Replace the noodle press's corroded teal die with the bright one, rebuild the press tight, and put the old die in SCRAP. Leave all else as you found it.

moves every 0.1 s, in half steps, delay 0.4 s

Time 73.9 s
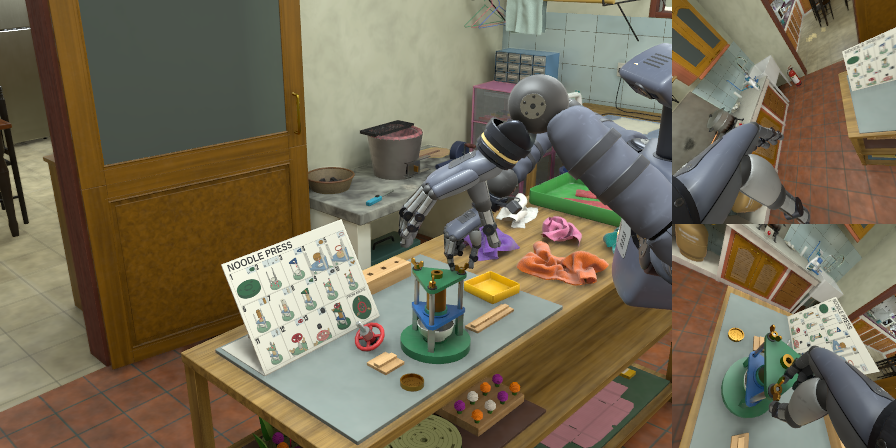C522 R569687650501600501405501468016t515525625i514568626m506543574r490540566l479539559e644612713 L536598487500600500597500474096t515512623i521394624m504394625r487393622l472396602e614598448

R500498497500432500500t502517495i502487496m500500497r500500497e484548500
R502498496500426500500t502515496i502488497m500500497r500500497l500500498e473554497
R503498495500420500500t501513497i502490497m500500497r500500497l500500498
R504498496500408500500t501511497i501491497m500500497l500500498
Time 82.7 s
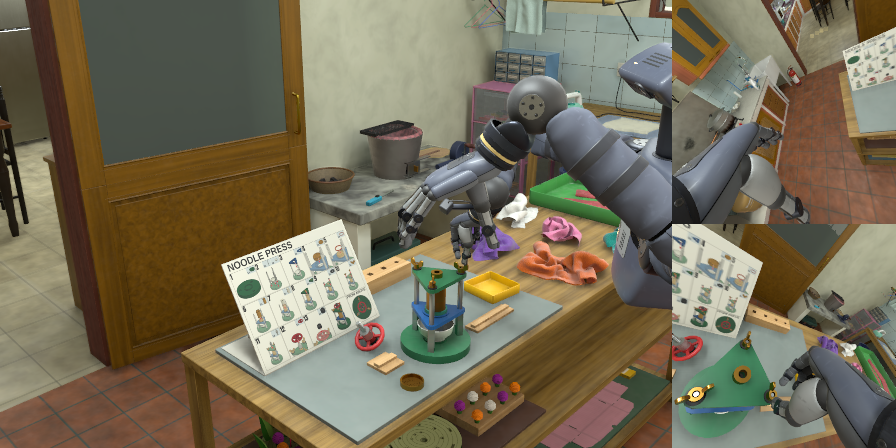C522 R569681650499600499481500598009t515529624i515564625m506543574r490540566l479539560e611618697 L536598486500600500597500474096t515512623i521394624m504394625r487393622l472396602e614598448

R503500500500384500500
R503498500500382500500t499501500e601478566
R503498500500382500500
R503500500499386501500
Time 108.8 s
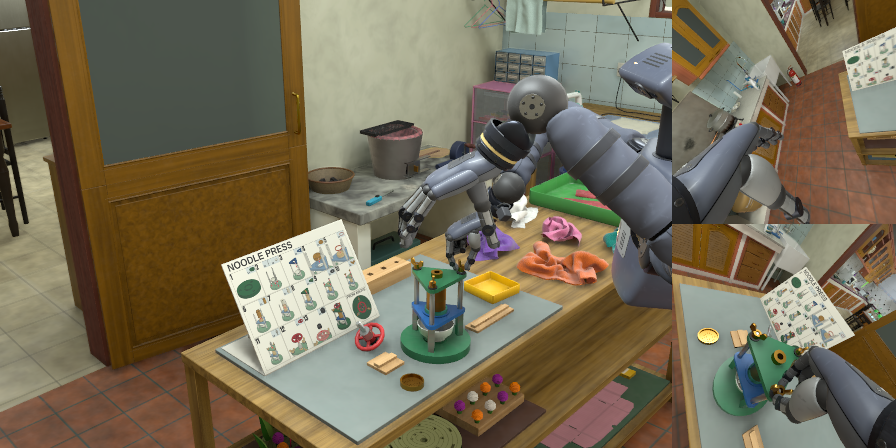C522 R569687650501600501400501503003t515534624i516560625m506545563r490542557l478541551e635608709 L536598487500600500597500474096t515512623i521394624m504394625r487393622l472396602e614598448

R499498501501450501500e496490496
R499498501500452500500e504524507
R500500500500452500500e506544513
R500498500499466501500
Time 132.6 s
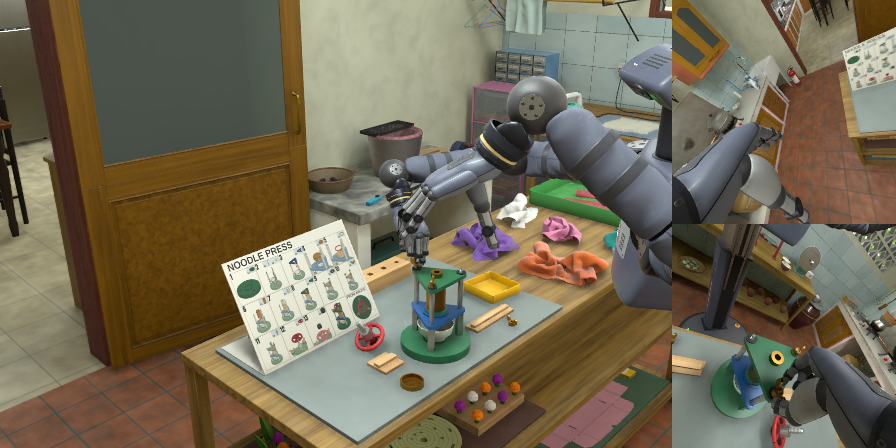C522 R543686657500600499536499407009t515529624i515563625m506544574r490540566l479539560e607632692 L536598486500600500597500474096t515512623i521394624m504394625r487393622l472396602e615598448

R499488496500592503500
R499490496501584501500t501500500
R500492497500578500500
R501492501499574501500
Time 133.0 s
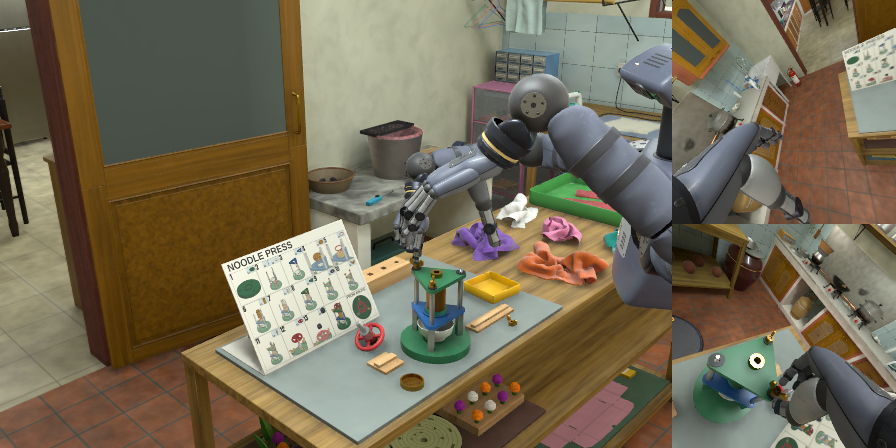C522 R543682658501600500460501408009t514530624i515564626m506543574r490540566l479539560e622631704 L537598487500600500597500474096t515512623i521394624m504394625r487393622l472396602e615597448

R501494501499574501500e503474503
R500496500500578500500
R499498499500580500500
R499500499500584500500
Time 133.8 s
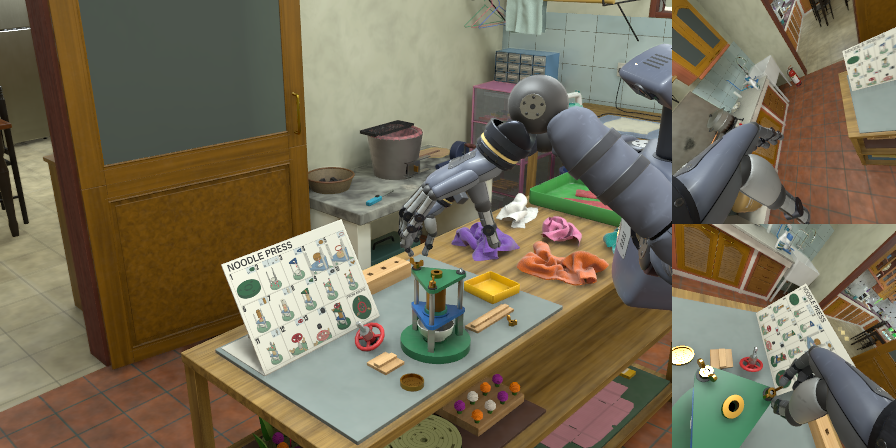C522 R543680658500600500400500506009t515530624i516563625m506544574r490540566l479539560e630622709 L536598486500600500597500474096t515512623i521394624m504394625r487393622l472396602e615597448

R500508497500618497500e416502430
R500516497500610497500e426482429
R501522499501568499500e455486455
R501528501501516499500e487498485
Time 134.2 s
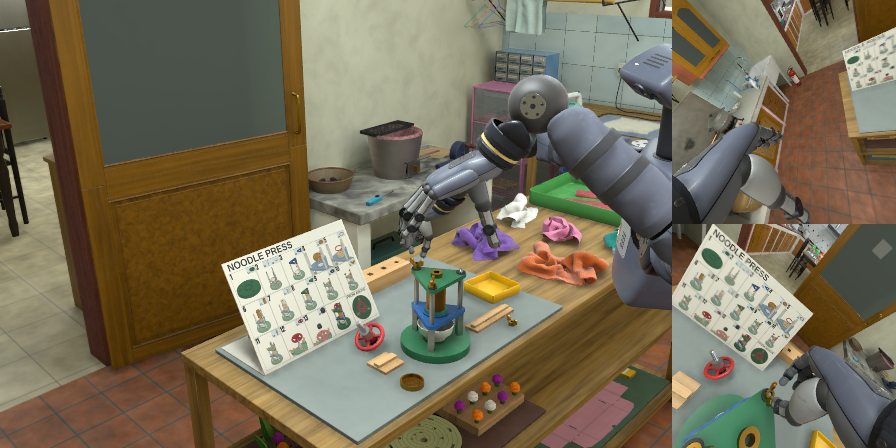C522 R543680658500600499436500577009t515530624i516563625m506544574r490540566l479539560e616623700 L536598487500600500597500474096t515512623i521394624m504394625r487393622l472396602e615597448

R503524503500456497500e520498522
R501506501500406500500e551486554
R504500502499386501500
R503500500497382500500e582484566
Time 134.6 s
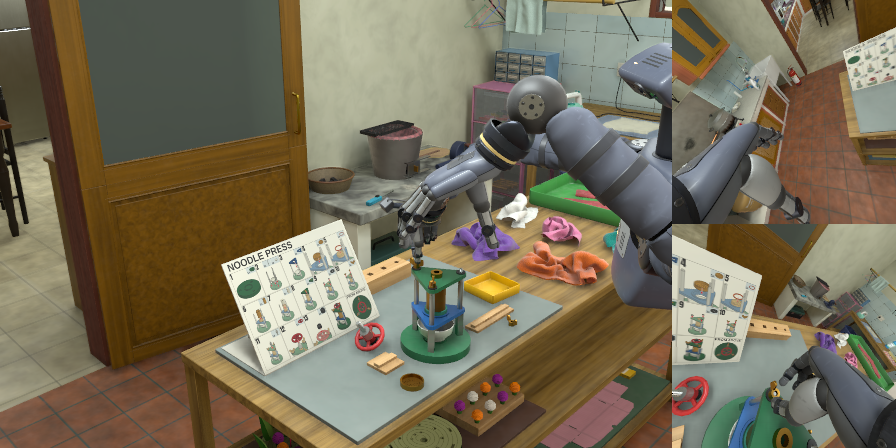C522 R543684657500600500493500600009t515530624i516563625m506544574r490540566l479539560e602621687 L536598486500600500597500474096t515512623i521394624m504394625r487393622l472396602e615597448

R501500499500382500500
R501498499500386500500t498500500e579494550
R500498500499400501500
R501500501499416501500
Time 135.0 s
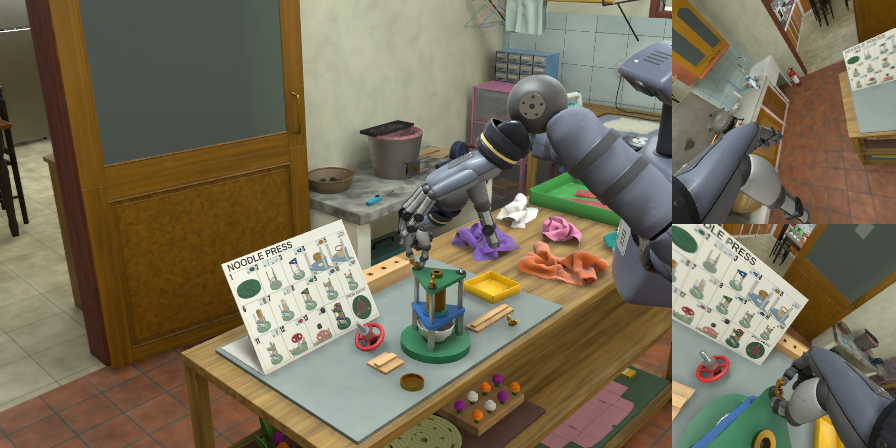C522 R543686658500600500432501573009t516530624i515564625m506544574r490540566l479539560e611620696 L536598486500600500597500474096t515512623i521394624m504394625r487393622l472396602e614597448

R501500501499424501500t498501500
R499498501499430501500i500498500
R499498501497434500500
R499498501500434500500
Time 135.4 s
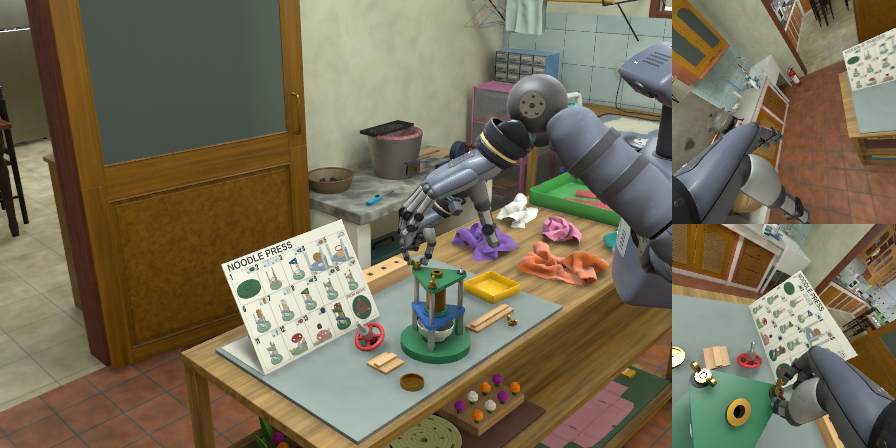C522 R543686658501600501400501502010t516529624i515565625m506544574r490540566l479539560e627618707 L536598487500600500597500474096t515512623i521394624m504394625r487393622l472396602e615597448

R500498500500432500500t498501500e492528497
R499498499499426501500i500498500e485556492
R500500500499422501500e475572484
R500500503500414500500t498501499
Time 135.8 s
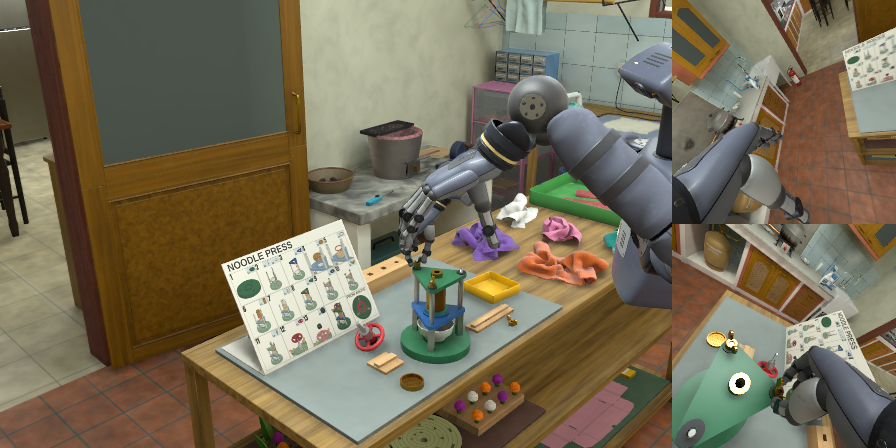C522 R543686658501600500413501451010t515529625i515565626m506544574r490540566l479539560e631618709 L536598486500600500597500474096t515512623i521394624m504394625r487393622l472396602e615597448

R500500500500398500500i500497499
R499500499500386500500
R499500499500382500500
R500498500500400500500e419488430
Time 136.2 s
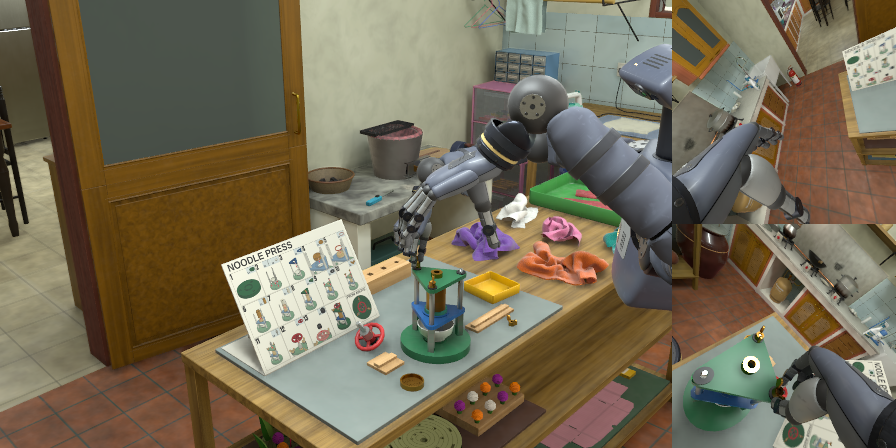C522 R543686658500600500453500412010t515530625i515565626m506543574r490540566l479539560e627629707 L536598487500600500597500474096t515512623i521394624m504394625r487393622l472396602e615597448

R500498500503446500500t500502499
R501498501503484500500
hold
Rt499502500i499499500
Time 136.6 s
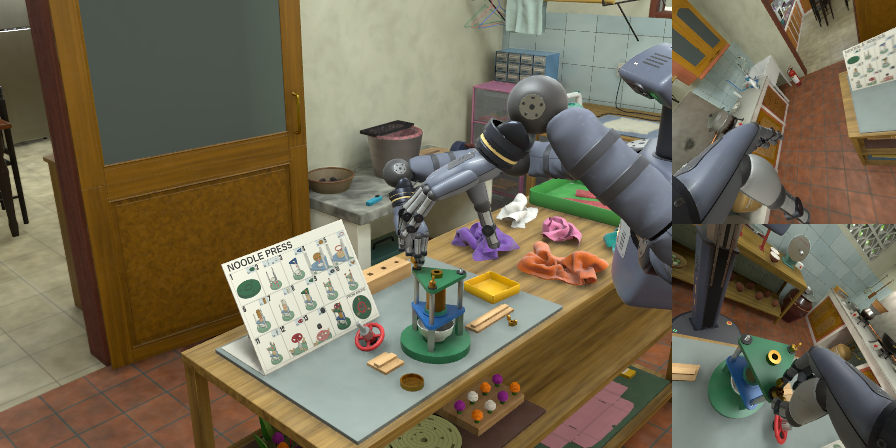C522 R543686657500600499534499406010t514529624i515563625m506543574r490540566l479539560e609633694 L536598486500600500597500474096t515512623i521394624m504394625r487393622l472396602e615597448

hold
R500498500501504501500i499499499
R500496500501540501500i500499499
R501490501501586499500e569496562
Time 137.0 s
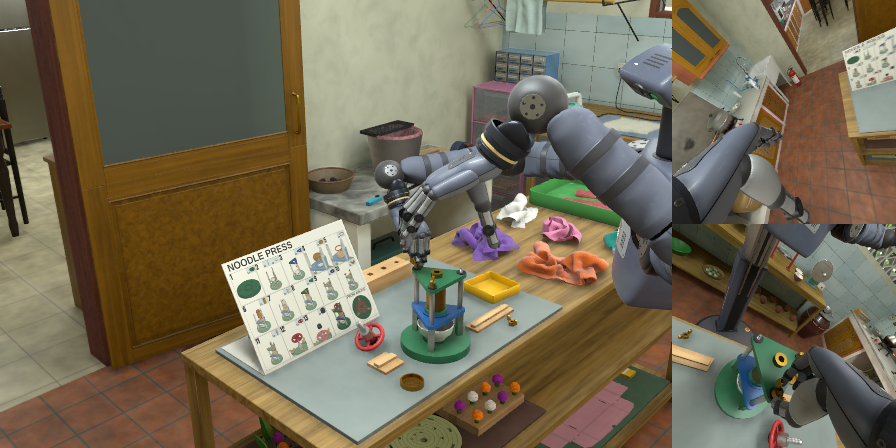C522 R543686658500600499547499412009t515530624i515563625m506543574r490540566l479539560e604631689 L536598487500600500597500474096t515512623i521394624m504394625r487393622l472396602e615597448

R503484503500612500500t500501500i500501500e590488575
R503484503499616501500t501500500e592484568
R501486499499606501500t501499500e578472551
R500488497499592501500e562464536
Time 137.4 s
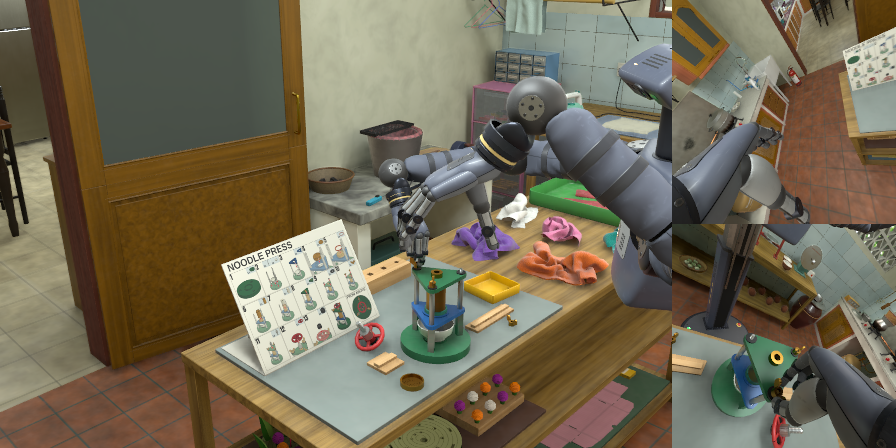C522 R542685657500600501527501404008t514530624i515562625m506543574r490540566l479539560e607632692 L536598486500600500597500474096t515512623i521394624m504394625r487393622l472396602e615597448

R500488497499582501500
R500492497499576501500
R500494500500572500500
R501492501500570500500e508474503
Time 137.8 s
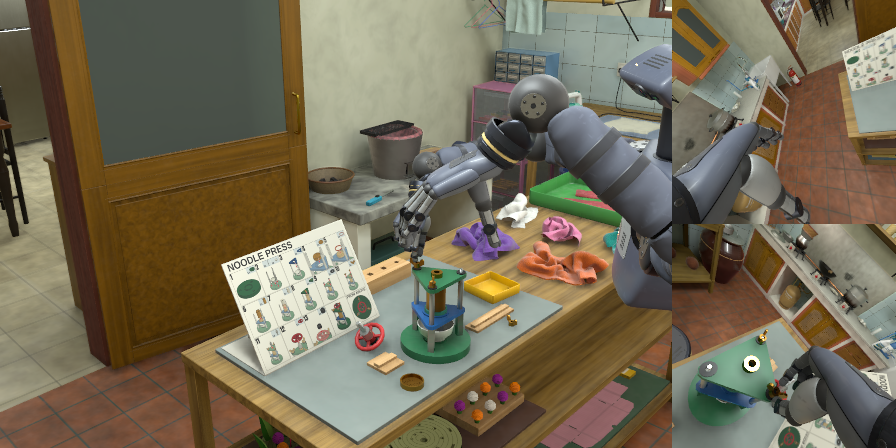C522 R543682658501600501447501415008t515530624i516563625m506544574r490540566l479539560e625627706 L536598487500600500597500474096t515512623i521394624m504394625r487393622l472396602e615597449

R500494500500570500500e495478497
R499498499500574500500
R499500499500578500500
R499500501500586500500
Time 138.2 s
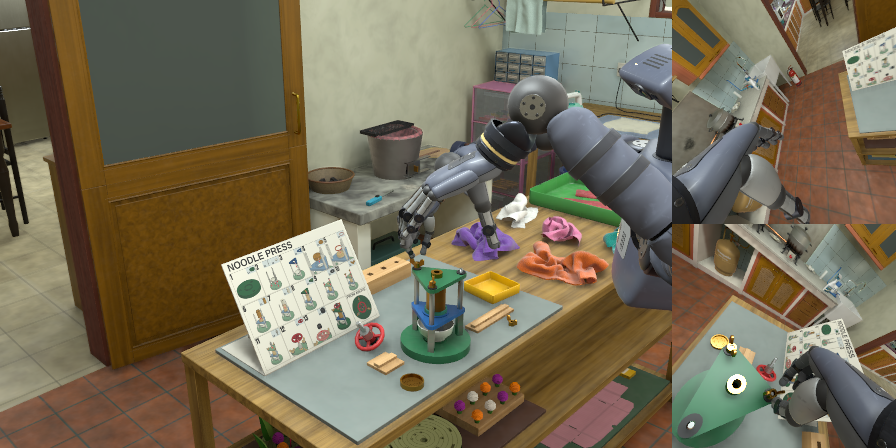C522 R543680658500600500410500457008t515530624i516563625m506544574r490540566l479539560e632621709 L536598486500600500597500474096t515512623i521394624m504394625r487393622l472396602e615597448

R499500501500600500500e438494467
R497500500500610500500
R497498500501616499500
R499502499501618499500e411512429
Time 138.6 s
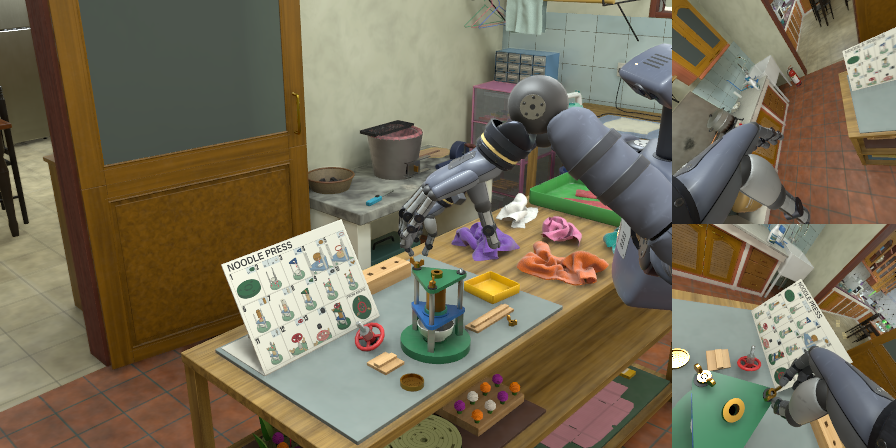C522 R543680658501600500401501513008t515530624i516563625m506544574r490540566l479539560e629619708 L536598486500600500597500474096t515512623i521394624m504394625r487393622l472396602e615597448

R500512497501618499500e418502426 Le499500499
R501520499501596499500e436486434
R503526500501550499500e465486461
R501524501499492499500e497492497
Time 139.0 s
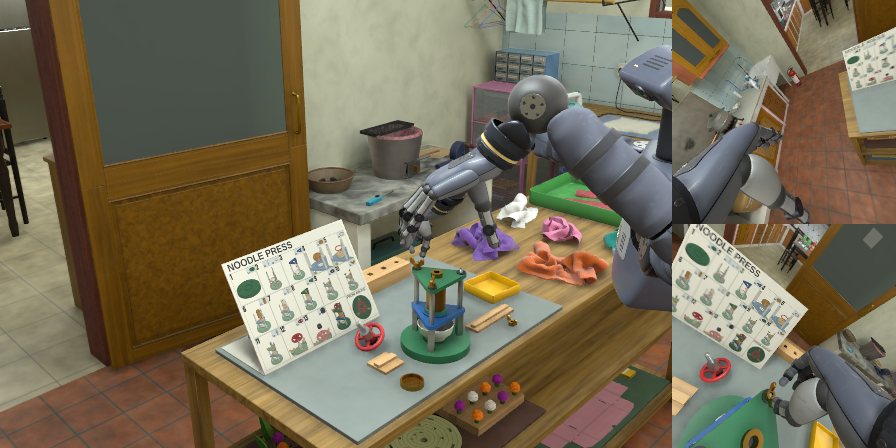C522 R543680658500600499443500582008t515530624i516563625m506544574r490540566l479539560e614619699 L536598486500600500597500474096t515512623i521394624m504394625r487393622l472396602e615597449

R501516501499432499500e533490535
R503506503500394500500e562490560
R504500502500384500500
R501496499499382499500
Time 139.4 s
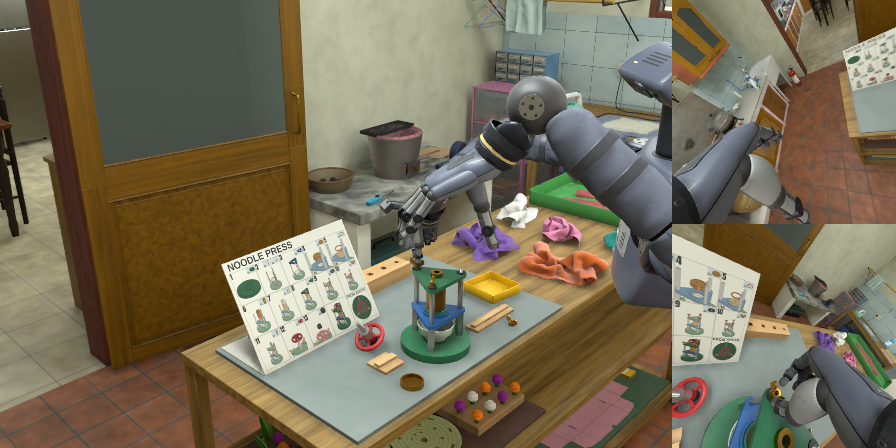C522 R543684657500600500493500600009t515530624i516563625m506544574r490540566l479539560e601617686 L536598486500600500597500474096t515512623i521394624m504394625r487393622l472396602e615597448

R501498499499382499500e586496560
R500498500499390501500i499500500
R500498500497408503500
R500498500499422501500t498500500e533492516
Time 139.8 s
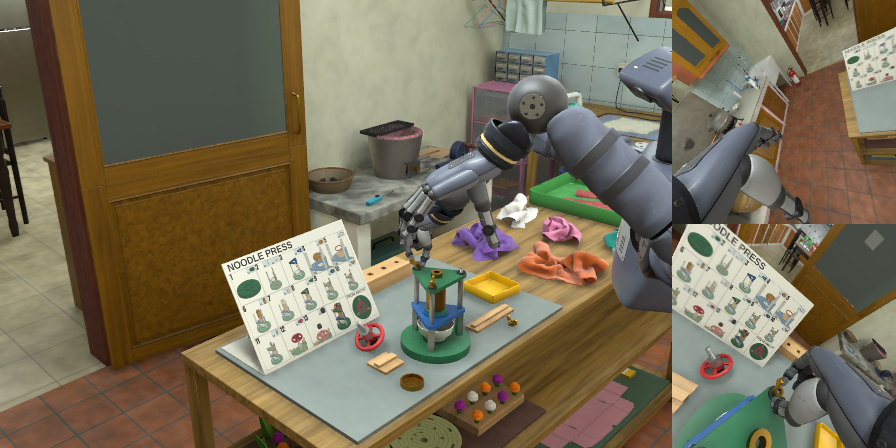C522 R543686658501600500418501558009t516529624i515564625m506544574r490540566l479539560e617616700 L536598487500600500597500474096t515512623i521394624m504394625r487393622l472396602e615597449

R500498500499428501500i500499500
R500500500499432501500
R500500500499436501500t498501500
R499498501500438500500i500499500
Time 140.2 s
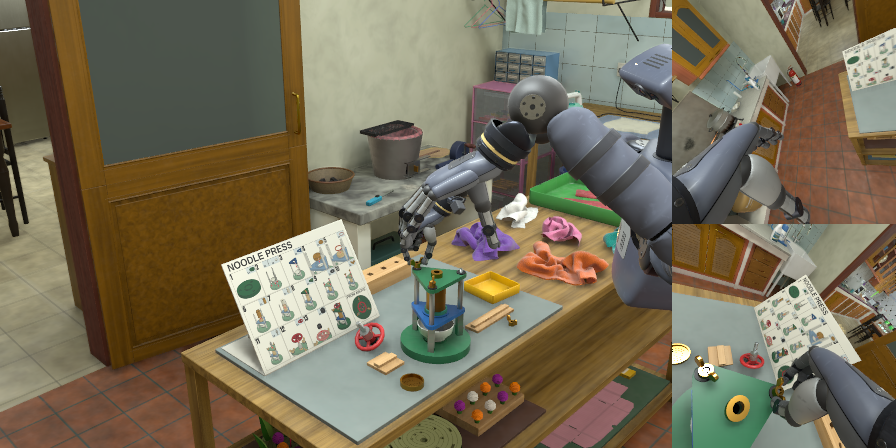C522 R543686658501600500400501496010t516530624i515565625m506544574r490540566l479539560e627616707 L536598487500600500597500474096t515512623i521394624m504394625r487393622l472396602e615598448

R500498500500434500500e493552501
R500500500499426501500e486576494
R501500501500420500500e471574483
R500500500500410500500i500498500e450560467
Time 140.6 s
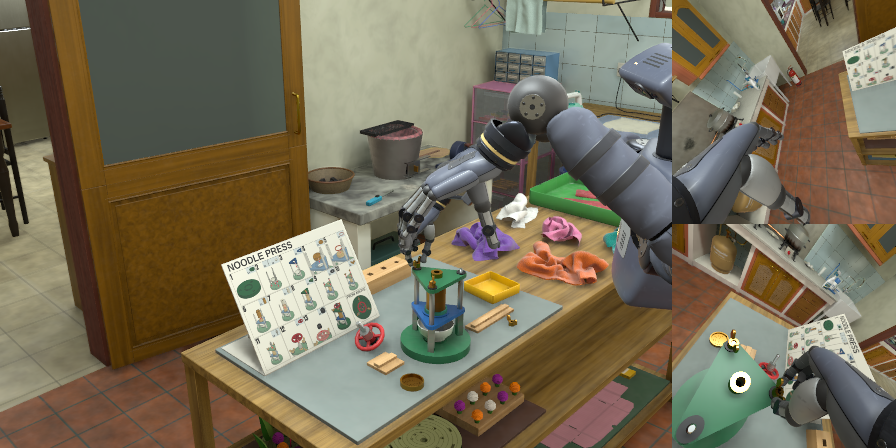C522 R543686658501600500414501448010t515529624i515564625m506544574r490540566l479539560e630615708 L536598486500600500597500474096t515512623i521394624m504394625r487393622l472396602e615597448

R500500500500396500500t499501500
R500502500500386500500
R499502499500382500500
R499496499500436500500e446492454
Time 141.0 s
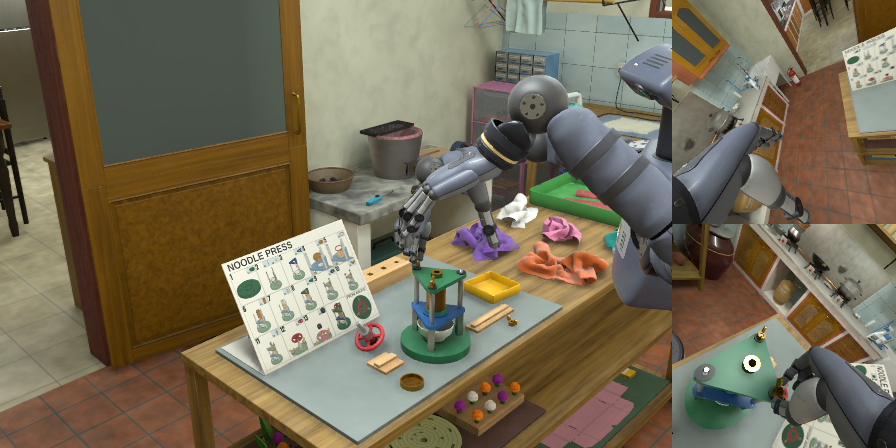C522 R543685658501600500456501410010t515530624i515565626m506544574r490540566l479539560e626628706 L536598487500600500597500474096t515512623i521394624m504394625r487393622l472396602e615597448

R500490500503530500500
R504486504503594500500e574490565
R507484505503616500500i500501500e592484571
R504484502501612501500t501500500e586480558
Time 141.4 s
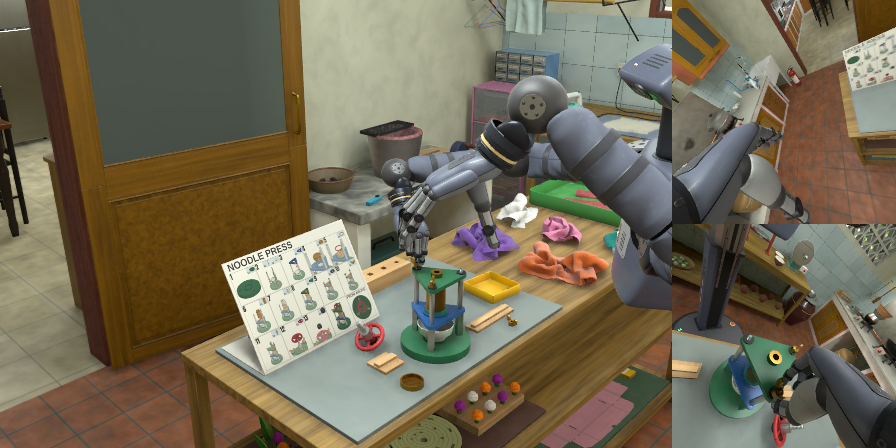C522 R543685657500600499535499406010t515529625i515564626m506543574r490540566l479539560e609634693 L536598486500600500597500474096t515512623i521394624m504394625r487393622l472396602e615597448

R499486499499596501500e568476541
R496488496499586501500
R497490497500580500500e536466519
R501492499500576500500
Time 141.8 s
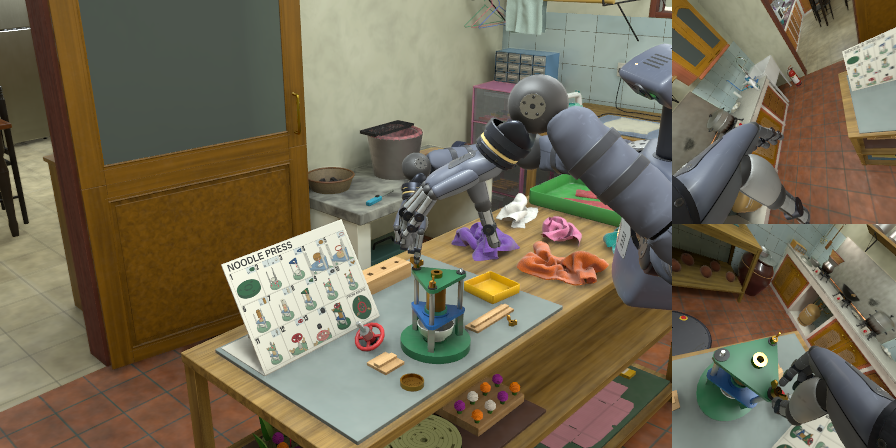C522 R543683658501600501469501405008t514530625i515563626m506543574r490540566l479539560e620631702 L536598487500600500597500474096t515512623i521394624m504394625r487393622l472396602e615597448

R503492500499574501500
R501494501499576501500
R500498500500578500500
R499500499501580499500
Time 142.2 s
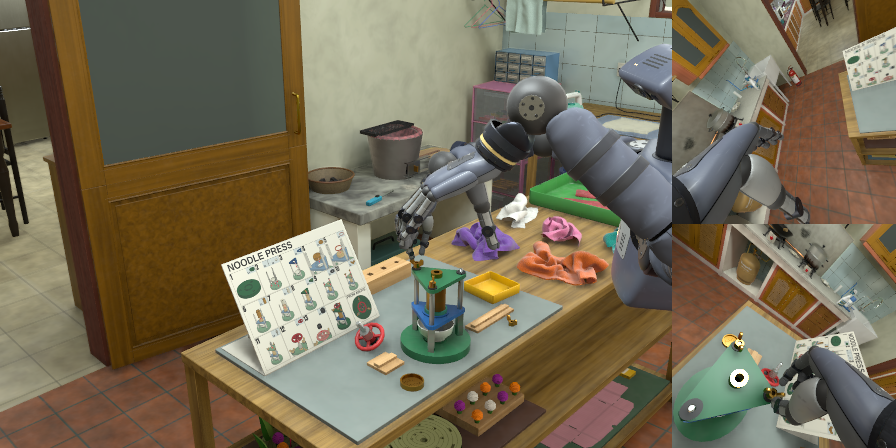C522 R543680658501600500418501443009t515530625i515564626m506544574r490540566l479539560e631625709 L536598486500600500597500474096t515512623i521394624m504394625r487393622l472396602e615597448

R497500500501592499500
R497500500500606500500e429498462
R497500500500616500500
R499500501501618499500
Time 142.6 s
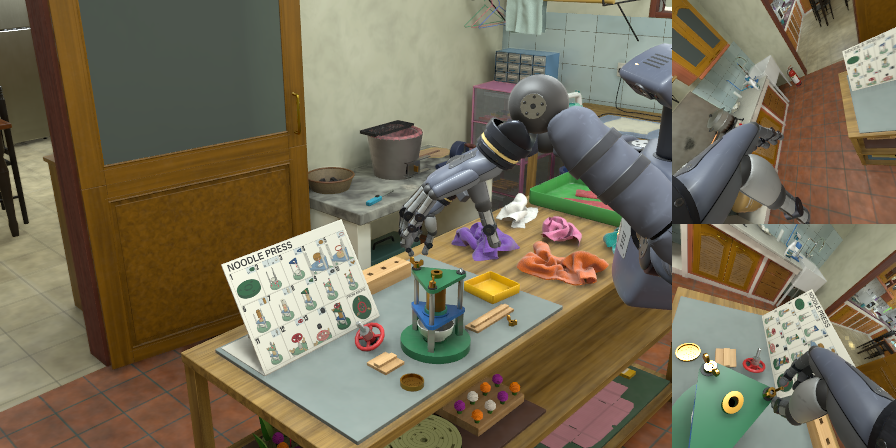C522 R543680658501600500400500498009t515530625i515564626m506544574r490540566l479539560e631623709 L536598487500600500597500474096t515512623i521394624m504394625r487393622l472396602e615597448

R500506500501618499500e415508431
R500512497501618499500e418476426
R501520499503586497500e440460438 Le500500500
R501526499501538499500e469474466
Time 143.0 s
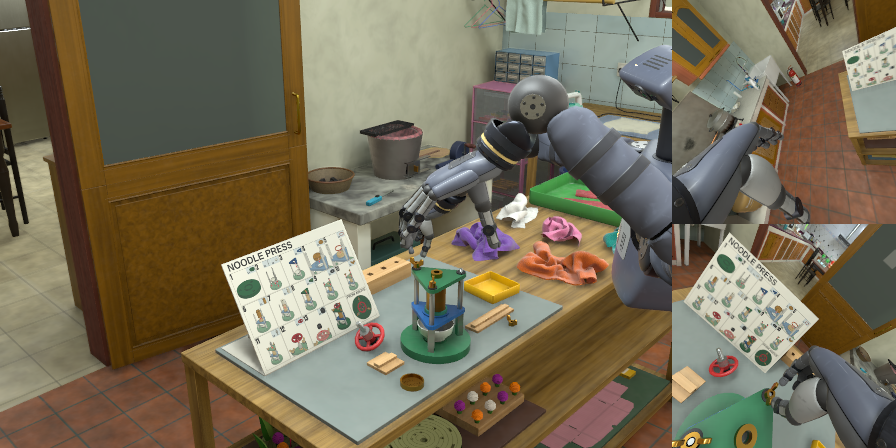C522 R543679658500600499429501571009t515530625i515564626m506544574r490540566l479539560e618623702 L536598487500600500597500474096t515512623i521394624m504394625r487393622l472396602e615597449

R503524500499482499500e504484504
R503512503499430499500e535480536
R503504503500402500500e558488556
R503500500500394500500
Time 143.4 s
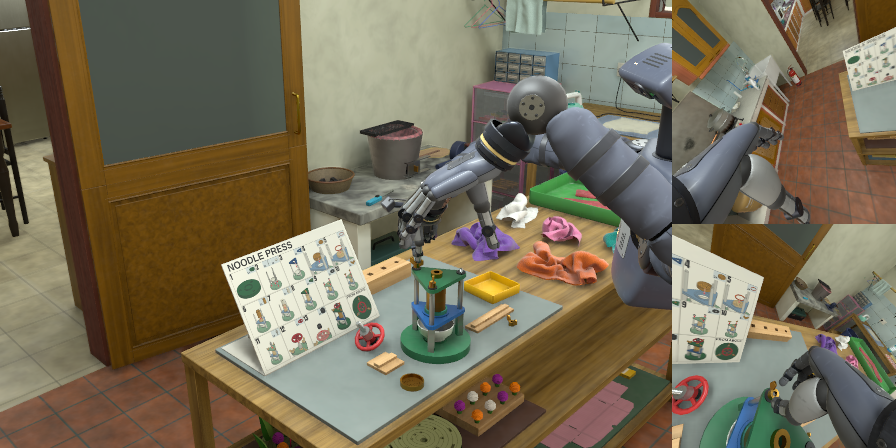C522 R543683658500600500493500600009t515530625i515564626m506544574r490540566l479539560e602620688 L536598486500600500597500474096t515512623i521394624m504394625r487393622l472396602e615597448

R500498500500394500500
R500500500500394500500i500499499e575496554
R500500500500400500500
R501500501499408501500t498500499
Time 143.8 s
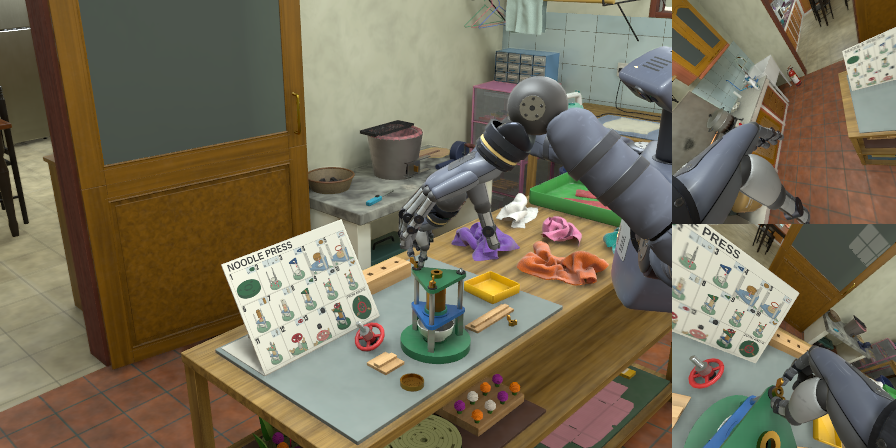C522 R543686658500600500443500582009t516530625i515564626m506544574r490540566l479539560e608617693 L536598486500600500597500474096t515512623i521394624m504394625r487393622l472396602e615598449

R501500501497416500500
R500498500497426500500e526490511
R499498501499434501500
R499498501499438501500i500498500
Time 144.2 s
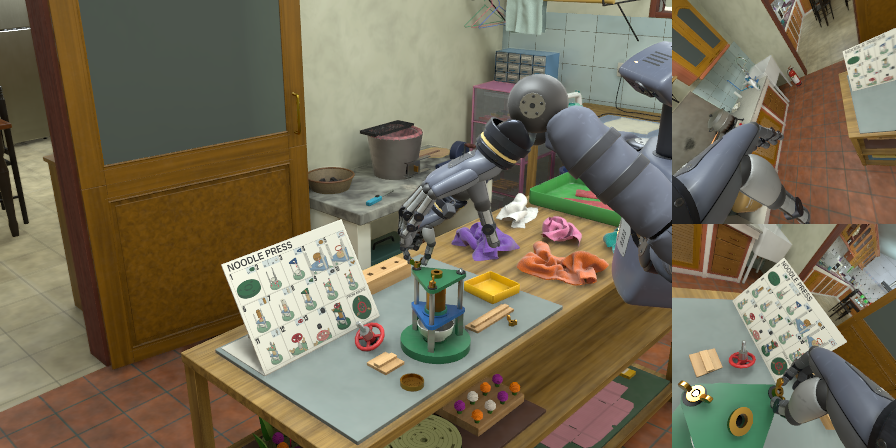C522 R543686658501600501402501518009t516530625i515564625m506544574r490540566l479539560e623616705 L536598487500600500597500474096t515512623i521394624m504394625r487393622l472396602e615597448

R500498500500438500500
R500500500500436500500e488516495
R500500500500434500500t498501501
R500498500500430500500
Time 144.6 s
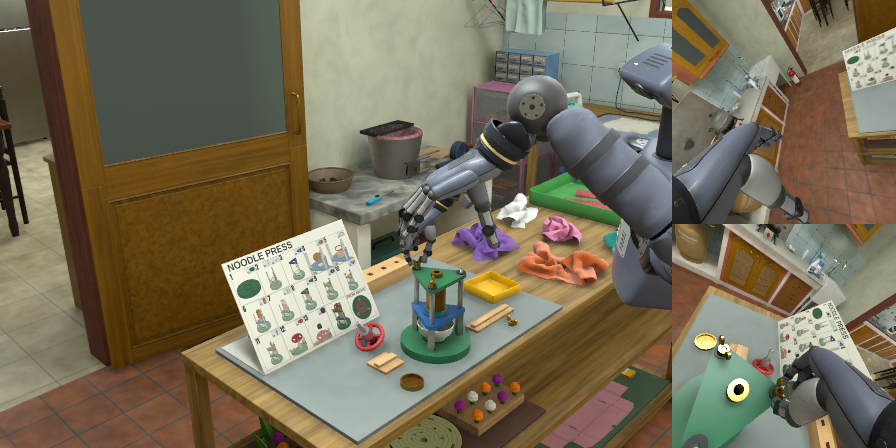C522 R543685658501600500407501464010t515529624i515564625m506544574r490540566l479539560e630615708 L536598487500600500597500474096t515512623i521394624m504394625r487393622l472396602e615597448

R500500500499420501500e461530481
R500500500499412501500
R500500500500404500500i500498500
R500500500500396500500t499501499e419514441
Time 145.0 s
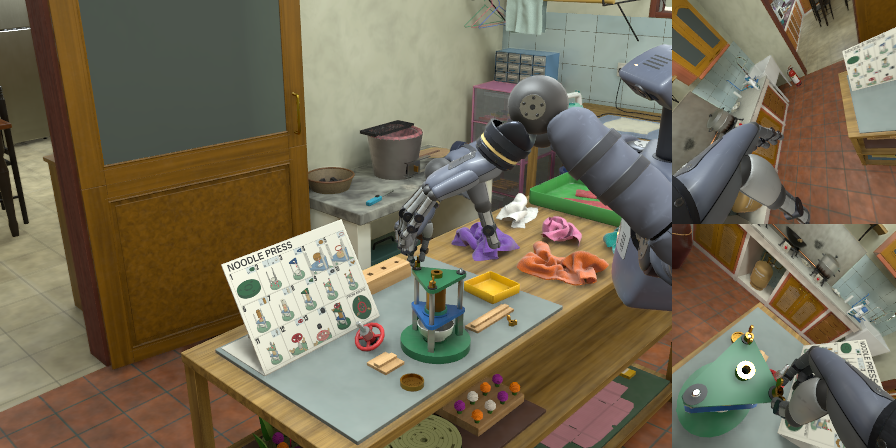C522 R543685658501600501434501424010t515529625i515564626m506544574r490540566l479539560e628619708 L536598486500600500597500474096t515512623i521394624m504394625r487393622l472396602e615597449

R500500500500394500500
R500500500501394499500t500501499i500498499
R501502499503394500500t501500500i500500499e426496419
R501500499503400500500t501499500i500501500
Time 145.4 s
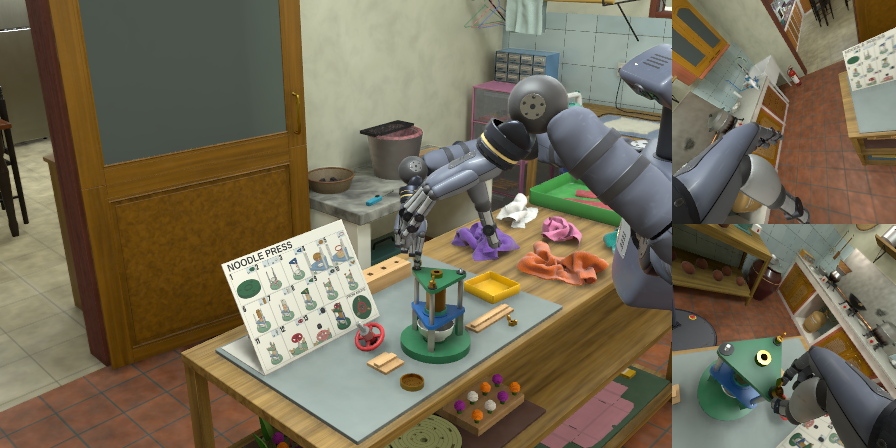C522 R543685658500600500498500400009t514530625i515564626m506543574r490540566l479539560e617625701 L536598487500600500597500474096t515512623i521394624m504394625r487393622l472396602e615597448

R500498500503438500500
R500498503501478499500
hold
hold
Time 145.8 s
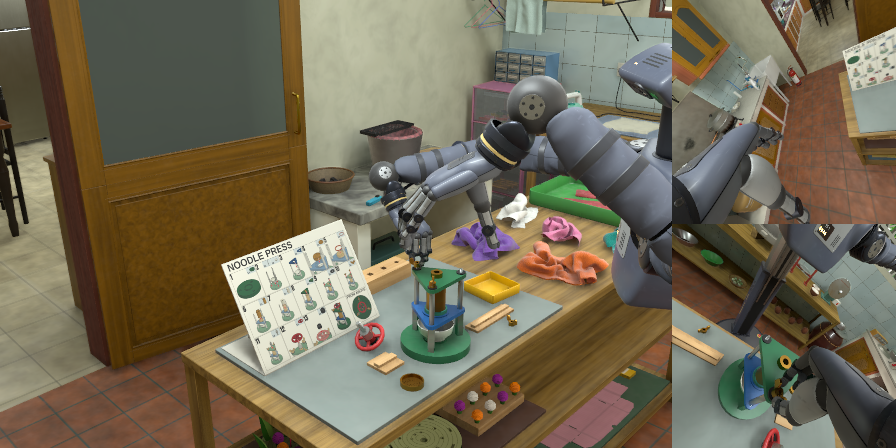C522 R543685657500600499570499429008t514530624i515562625m506543574r490540566l479539560e600626685 L536598486500600500597500474096t515512623i521394624m504394625r487393622l472396602e615597448

hold
R499500499
R499498499501526501500
R501492501501572501500e543496558
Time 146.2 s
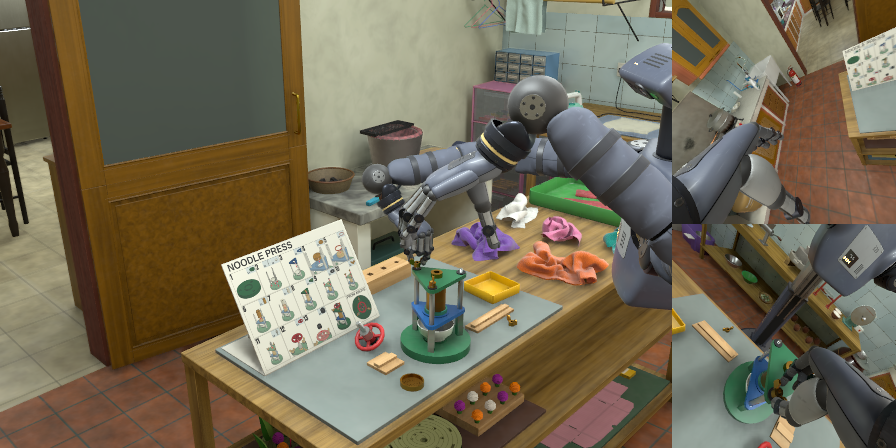C522 R543685658501600499582499443009t515530624i515563625m506544574r490540566l479539560e596626679 L536598486500600500597500474096t515512623i521394624m504394625r487393622l472396602e615597448

R502488506500604500500e570492582
R502484506500614500500e578492585
R503484503500614500500e589486582
R501484499499616501500e591482572
